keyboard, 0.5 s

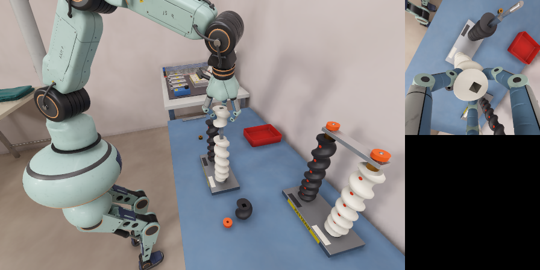R 45 285 541, -1 96 29, 96 -7 27, 38, tips 0 -25 146, 22 13 146, -26 15 146. Base. Camera 619, -4 56 83, 100 7 0

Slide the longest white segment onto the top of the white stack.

> a1 f46 x15 middle 2 0 -1
